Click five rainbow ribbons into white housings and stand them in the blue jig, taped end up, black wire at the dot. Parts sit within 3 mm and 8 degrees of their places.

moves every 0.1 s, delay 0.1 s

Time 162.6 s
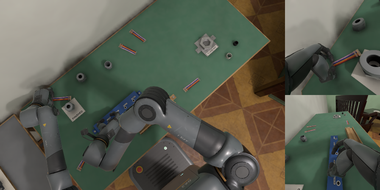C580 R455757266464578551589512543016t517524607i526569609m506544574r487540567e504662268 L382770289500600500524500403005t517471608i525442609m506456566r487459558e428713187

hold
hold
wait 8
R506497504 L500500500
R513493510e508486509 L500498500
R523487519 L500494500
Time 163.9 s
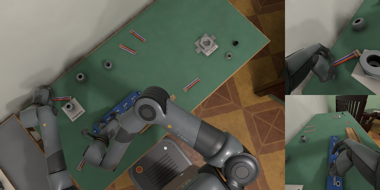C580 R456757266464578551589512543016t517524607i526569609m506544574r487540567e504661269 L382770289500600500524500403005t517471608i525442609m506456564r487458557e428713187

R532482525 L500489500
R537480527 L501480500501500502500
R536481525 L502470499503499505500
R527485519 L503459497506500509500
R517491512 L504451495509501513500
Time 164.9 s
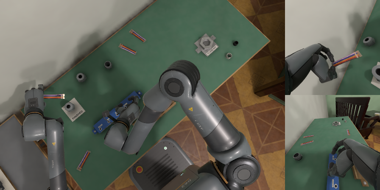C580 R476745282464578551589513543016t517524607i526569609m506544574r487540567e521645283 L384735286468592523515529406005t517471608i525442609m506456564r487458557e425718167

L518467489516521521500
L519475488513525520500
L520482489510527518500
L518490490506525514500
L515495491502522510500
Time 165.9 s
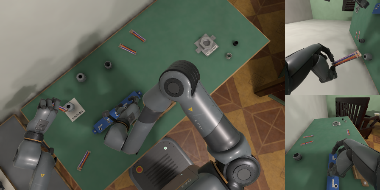C580 R476745282464578551589512543016t517524607i526569609m506544574r487540567e521645283 L403714278471555579428542445005t517471608i525442609m506456564r487458557e408674143

L511509488491522507500
L514515484486526508500
L514520481482527508500
L513525480478527508500
L511530479475525508500
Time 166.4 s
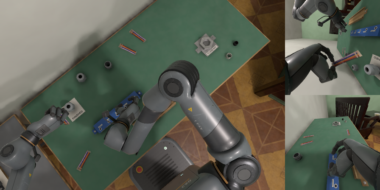C580 R476745282464578551589512543016t517524607i526569609m506544574r487540567e521645283 L411720270495567574407523473005t517471608i525442609m506456564r487458557e407659151

L510534479473522508500
L508540480472520508500
L507544480472518508500
L506547482473514508500e509507550
L505549484475511508500e511515548
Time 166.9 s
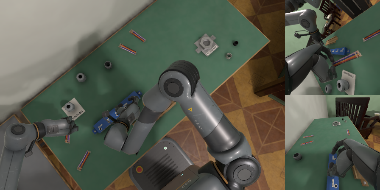C580 R476745282464578551589512543016t517524607i526569609m506544574r487540567e521645283 L417741257507594533400506506005t517471608i525442609m506456564r487458557e408656173

L503546488480508506500e510524537
L502541491486506504500e508528526
L502531495492503503500e506520518
L501522498e504514510
L500514499
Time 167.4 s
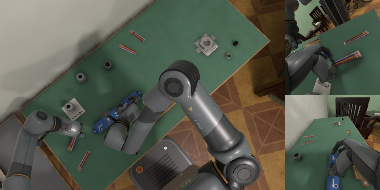C580 R476745282464578551589512543016t517524607i526569609m506544574r487540567e521645283 L419765250501600500402501519005t517471608i525442609m506456564r487458557e413667190

L501509499
R500500500 L500505500
L500503501500501500500
L500502500
hold
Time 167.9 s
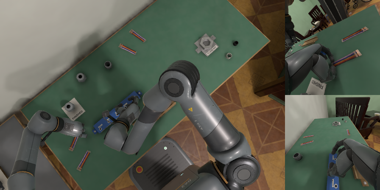C580 R476745282464578551589512543016t517524607i526569609m506544574r487540567e521645283 L419769250500600500402500519005t517471608i525442609m506456564r487458557e414671192

hold
hold
hold
R499500500
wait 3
Lt500497499i500503499r500499500
Lt500499500i500501500r500499500
Lt500501500i500499500r500501500
Lt500502500i500498500r500501500
Lt500503500i500497500
L500501500t500504500i500496500
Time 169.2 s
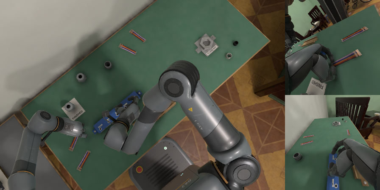C580 R476745282464578551589512543016t517524607i526569609m506544574r487540567e521645283 L419770250500600500402500519006t517472607i525442609m506456564r487459557e414671192

Lt500509500i501488500m500500504r500501503
Lt500511501i502484500m500500506r500501505
Lt500511502i502485500m500499507r500501508
Lt500508500i501489500m500500506
Lt500502500i500497500m500500506r500500505
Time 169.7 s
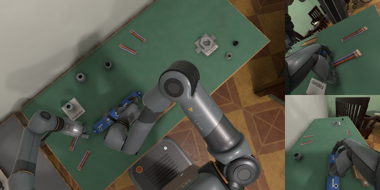C580 R476745282464578551589512543016t517524607i526569609m506544574r487540567e521645283 L419770250500600500402500519026t518482608i527425608m506456570r487460563e414671192

Lt500496499i500504499m500501503
Lt501487498i499513497m500500499r500500499
Lt501479495i498520493m500500497r500500497
Lt502479494i499519492m500500497
R499500499499502501500t500498500i500502500 L501499500t499506502i500494504m500500503r500500502
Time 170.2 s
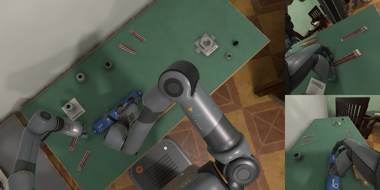C580 R476745282464578551589512543016t517524607i526569609m506544574r487540567e521645283 L419770250500600500402500519005t518469605i525439604m506456572r487460564e414671192

R497501499497505502500 L500497500
R494501498495509504500 L499492498m500500503
R490501496491515508500 L497487494
R487502495488521511500 L494480487
R484503494486525512500e506509507 L491474477e489483472
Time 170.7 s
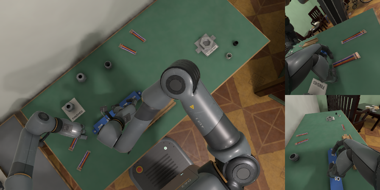C580 R473746281466581549594524525019t517522607i526571609m506544574r487540567e522647284 L418766248500600500402500519020t517479608i526429609m506456575r487460566e413668190

R482503493485528513500e506510507 L487470467
R481503492484529513500e507512508 L483467459
R481504492484529512500e508513508 L482465456
R482504492485530512500e507513507 L484464454
R482503492486530512500e508513507 L485464453e500484448
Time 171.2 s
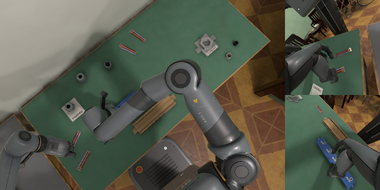C580 R463748276472586542583544465019t517522607i526571609m506544574r487540567e526653288 L410748228500600501402500519020t517479608i526429609m506456575r487460566e408655170

R482503492486530511500e509513507 L485464452
R482504492486531511500e510512507 L485467454
R482504492486531510500e508512506 L488470460
R482503492487531509500 L491476468
R483504492488532509500 L494484478
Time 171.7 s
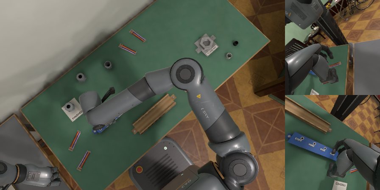C580 R453750271478591534538540417019t517522607i526571609m506544574r487540567e530660292 L404731204500600501402500519020t517479608i526429609m506456575r487460566e411647144

R482504492488533509500 L496491487
R482504491488533508500e508506504 L498496495
R482503491489532507500e507503503
R483504491489532507500e505500502 L500500500e500500500
R483504491490533507500
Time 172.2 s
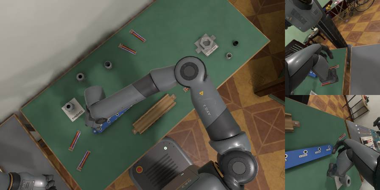C580 R443752266484595525476521405019t517522607i526571609m506544574r487540567e533665294 L402727200500600500402500520020t517479608i526429609m506456575r487460566e413646138

R484504490491534506500
R483502490491533505500
R485504490491531504500e497504499
R486504489492530503500e506529504 Le500499500
R486505489493531503500e509547503
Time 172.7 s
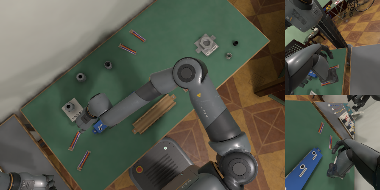C580 R434754261490598517424503436019t517522607i526571609m506544574r487540567e533663293 L402727199500600500402500520020t517479608i526429609m506456575r487460566e413646138

R485505490493534503500e508550499
R483504490493535503500
R483504490494535502500
R483504489495535501500
R483504490495535500500
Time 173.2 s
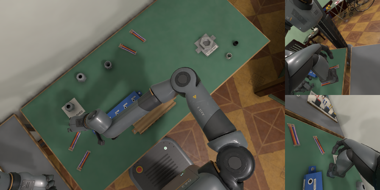C580 R426756255495600508400496494019t517522607i526571609m506544574r487540567e534687291 L402727199500600500402500520020t517479608i526429609m506456575r487460566e413646138

R484505490495534500500e477523477
R486506490496531499500e477516477
R489507492497525499500e480513479
R492508494499518499500
R496508497500510500500
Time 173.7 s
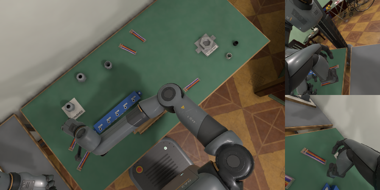C580 R419760251500600500412500548019t517522607i526571609m506544574r487540567e523699280 L402727199500600500402500520020t517479608i526429609m506456575r487460566e413646138

R499506499500504500500
R500504500
hold
hold
hold
hold
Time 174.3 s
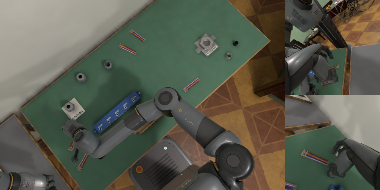C580 R418762250500600500416500554019t517522607i526571609m506544574r487540567e521701276 L402727199500600500402500520020t517479608i526429609m506456575r487460566e413647138

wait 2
R501502500
R502506499
R502510499
R502513498500501500500
R502512498
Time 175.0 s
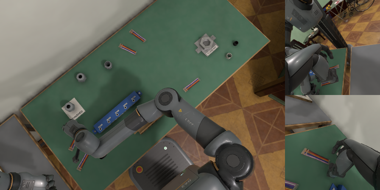C580 R418765250500600500415500553019t517522607i526571609m506544574r487540567e521702276 L402727199500600500402500520020t517479608i526429609m506456575r487460566e413647138

R501510499
R501507500
R501505500
R500502500
hold
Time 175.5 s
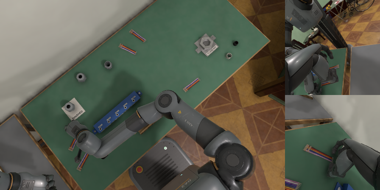C580 R419769249500600500416500554019t517522607i526571609m506544574r487540567e521705274 L402727199500600500402500520020t517479608i526429609m506456575r487460566e413647138

hold
Rt500505500i499496500
hold
Ri499495500
Ri499496500
Ri499496500
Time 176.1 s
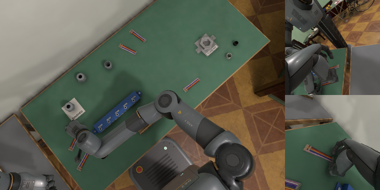C580 R419769249500600500416500554013t517526607i526567608m506544574r487540567e521705274 L402727199500600500402500520020t517479608i526429609m506456575r487460566e413647138

Rt500501500i499496500
Rt500503500i499496500
Ri499496500
Rt500504500i499496500
Ri499496500
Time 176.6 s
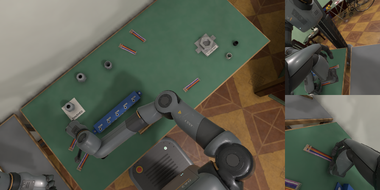C580 R419769249500600500416500554006t517529607i525560608m506544574r487540567e521705274 L402727199500600500402500520020t517479608i526429609m506456575r487460566e413647138

Rt500503500i499496500
Rt501500499i500499499
Rt501502499i500497498m500500498r500500498
Rt501504498i500496497m500500497r500500497
hold
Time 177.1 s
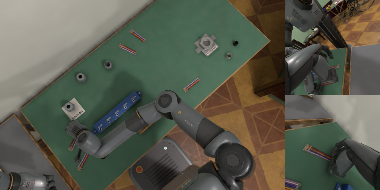C580 R419769249500600500416500554005t517530607i525559609m506544574r487541566e521705274 L402727199500600500402500520020t517479608i526429609m506456575r487460566e413647138

Rt501506499i500494498m500500497r500500497
Rm500500497r500500497
Rm500500497
Rt501505498m500500497r500500497
Lt500500501i500498502m500500501
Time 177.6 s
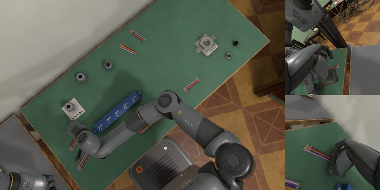C580 R419769249500600500416500554005t517530608i525559609m506544568r487541561e521705274 L402727199500600500402500520020t517479608i526429609m506456575r487460566e413647138

Rm500500497r500500497 Lt500505507i501491509m500499511r500501505
Lt500517514i502479515m500488532r500497526
Rm500500497r500501498 Lt500528513i502473512m500458546r498471550
Lt500527507i502478505m500445538r496443549
Li501489500m500454517r495442529
Rm500501499r500501499 Li501494499m500475502r497464507
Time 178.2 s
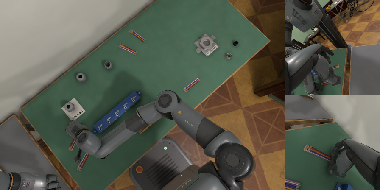C580 R419769249500600500416500554005t517530608i525558609m506544564r487541558e521705274 L402727199500600500402500520077t517504623i528400625m506422622r486436616e413647138

Lt500504499m500487499r498483498
Lm500492500r499490498
hold
hold
hold
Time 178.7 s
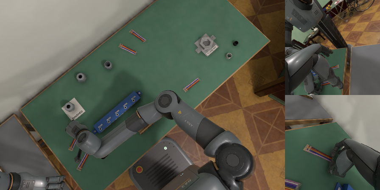C580 R419769249500600500416500554005t517530608i525558609m506545563r486542557e521705274 L402727199500600500402500520096t517513622i529394623m506393625r482393621e413647138

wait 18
Lt500497501r500501500
R500500500 Lt500487502i499505501m500506500r501506500
R500498500 Lt500482502i499511501m500512500r501511500
R500494500 Lt500484501i499512501r501511500
R499489502 L501499501500499500500t500488500i499512500m500511500r501511500
R496482508498499500500e499488507 L503495505502498502500t500488500i499512500m500512500r501511500
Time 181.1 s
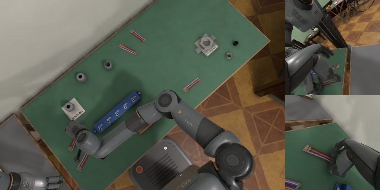C580 R419768249500600500416500554006t517530608i525558609m506545563r486542557e521704275 L402727199500600500402500519074t517495624i528406625m506404625r483404621e413647138

R492477516496498499500 L507491511506497503500t500493500i499511500m500512500r501511500
R487471526495496499500 L513485520510494505500t500494500i499510500m500512500r501511500
R484468536493494499500 L519480529515491507500t500494500i500501500m500499500r500505500
R485465546490493498500 L525476538520488507500t501482497i500506499m500501499r500503500
R488464551487492498500 L530476544523485506500t500501500i500501500m500501500r500503500
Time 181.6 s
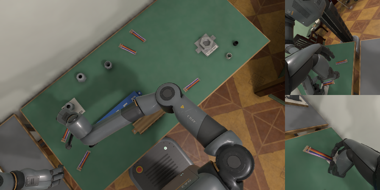C580 R412753262502600491412507547006t517530608i525558609m506545563r486542557e521696279 L408720211490598518401488507050t517484624i527419625m506417625r484419621e416645132

R494464553486491499500 L532477547525482504500t501491498i499510499m500508499
R502466554485490499500 L533478548525480500500t500509501i500500501m500504500
R511468553483489499500 L535481547525478496500i500499500m500502500
R521470550481488500500 L535483547525477494500
R532475543479487501500 L535486545524475491500
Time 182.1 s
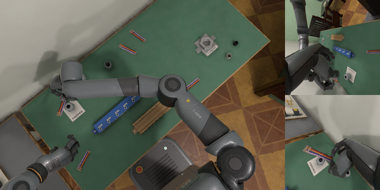C580 R413735290509593464406520527006t517530608i525558609m506545563r486542557e521685284 L425708237474582551407492465045t517483623i526422625m506422624r485421621e420646124

R541479534478487502500 L535488543522474488500
R550486522479488503500 L533490541520474486500
R555492511480489503500 L532491539519474485500e484502534
R553499501482490502500e536514517 L533493537517473484500e480505547
R546503493485492502500 L532496535515472483500
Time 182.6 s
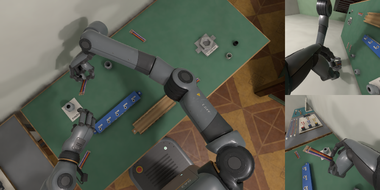C580 R438725303516573434402519498006t517530608i525558609m506545563r486542557e528684289 L441701261463568563436531429047t517485624i526421625m506421624r485421621e415646133

R533504490490495501500 L529499532514472482500
R520504491494497500500 L528501531512472482500
R509503494 L527504530510471483500e503519590
L526508528509472484500e515522588
R501501499 L521512525507475486500
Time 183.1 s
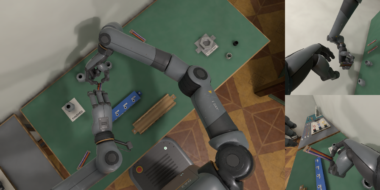C580 R450726299519565426402516489006t517530608i525558609m506545563r486542557e542690294 L456701278453568556493560420047t517485624i526421625m506421624r485421621e409653173

L513515522505480489500
L503518519503487493500
L495521516502493497500
L491519513e504508508
L490516511500500500500
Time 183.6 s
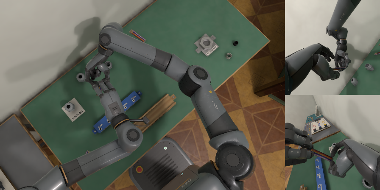C580 R450726299519565426402517489006t517530608i525558609m506545563r486542557e542690294 L459711288449572547523564427047t517485624i526421625m506421624r485421621e417665198

L492512508
L496508504
L498503502
hold
hold
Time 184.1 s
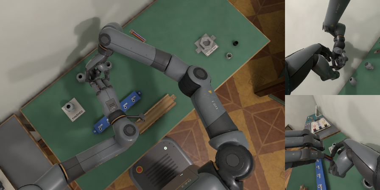C580 R450726299519565426402517489006t517530608i525558609m506545563r486542557e542690294 L455715291449572547523564427047t517485624i526421625m506421624r485421621e417667198

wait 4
L499501500t500494500i499505500m500505500r501506500
L498503502t500489500i499511500m500511500r501512500
L497505504500501500500t500488500i499512500m500512500r501513499
L496507505500502500500t500489500i499511500m500511500r501506499
L495508505501502501500t500497500i500502500m500501500r500504500
L495507505501502501500t501486496i499508498m500504499r500503500
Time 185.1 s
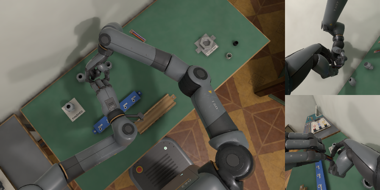C580 R450726299519565426402517489006t517530608i525558609m506545563r486542557e542690294 L454717293450572548522564426023t517473624i525433625m506434625r486434621e417668198

Rt500505498i500494496 L496506504500502500500t500499500i500502500m500503500
L498504502t500494498i500504499m500503499
Lt501484495i499510497m500506498
L500500500t500501500i500501500m500501500
Lt501492498i500504499m500503500
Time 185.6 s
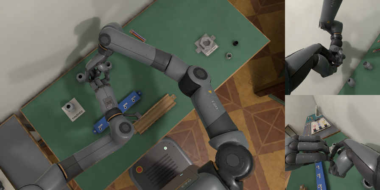C580 R450726299519565426402517489006t516529608i525558609m506545563r486542557e542690294 L452720295450571550519565426007t517463621i525440623m506438623r486437621e417669197

Lt499511503i501494502m500498501
Lt499508503m500498501
hold
hold
Lt500501500
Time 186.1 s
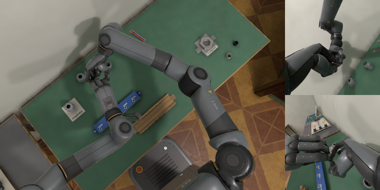C580 R450726299519565426402517489006t516529608i525558608m506545563r486542557e542690294 L452720295451571550520565426015t517469624i525437624m506438625r486437621e417669197

L500500500501501500500
hold
L500500500
L500499500500500501500
hold
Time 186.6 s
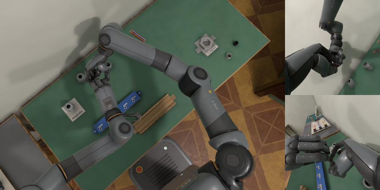C580 R450726299519565426402517489006t516529608i525558608m506545563r486542557e542690294 L452720295451571551519565427015t517469624i525437625m506438625r486437621e417669197

hold
L500500500
Lt500497500i500502500m500503500r500503500
Lt500495500i500504500m500505500r500505500
Li500505500m500505500
Lt500495500i500505500m500505500r500505500
Lt500496500i500505500m500505500r500505500
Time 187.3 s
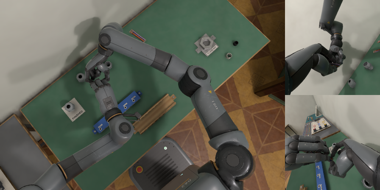C580 R450726299519565426402517489006t516529608i525558608m506545563r486542557e542690294 L452720295450571551518565427007t517465624i525441625m506442625r486441621e417669197

Lt500496500i500505500m500505500r500505500
Lt500495500i500505500m500505500r500505500
Lt501494498i500503499m500502499r501506500
Lt502483493i499508496m500505497
Lt504472486i499514493m500508495
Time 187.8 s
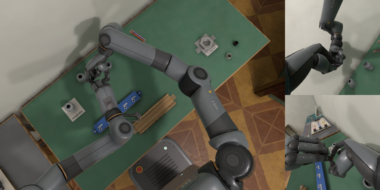C580 R450727299519565426402517489006t516529608i525558608m506545563r486542557e542690294 L452720295450571551518565427000t517461624i524446625m506446625r487449621e417669197

Lt504470484i499516492m500510494
Lt505470485i499518492m500512494r500501500
Rt502507497i500495498 Lt505471485i499518491
hold
Lt505470484i498519491m500513493
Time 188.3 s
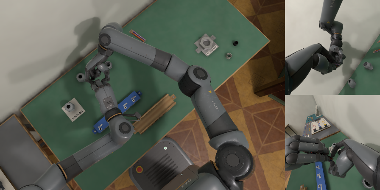C580 R450726299519565426402517489006t516529608i525558609m506545563r486542557e542690294 L452720295450571551518565427000t516458622i524447624m506446625r487451621e417669197

Lt506469483
Li498519490
Lt504476488i499515493m500510495
Lt501492497i500505498m500504498
Lt500501500i500499500m500499500r500499500
Lt500501500i500499500r500498500
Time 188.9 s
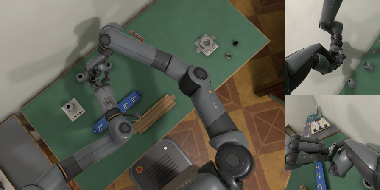C580 R450726299519565426402517489006t516529608i525558609m506545563r486542557e542690294 L452720295450571551518565427000t516459623i524446624m506445625r487452621e417669197

Lt500501500i500498500m500498500r500497500
Lt500501500i500498500m500498500r500497500
Lt500505500i501494500m500494500r499493500
Lt501508500i501493500m500494499r499489500
Li500495500r499490500
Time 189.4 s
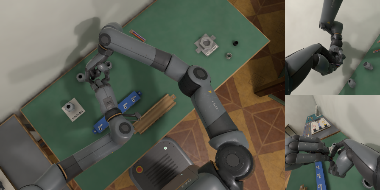C580 R450726299519565426402517489006t517530608i525558609m506545563r486542557e542690294 L452720295450571551518565427006t516463623i525441624m506441625r487446621e417669197

hold
hold
Lr500499500
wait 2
L499500500
L498500500
L497500499
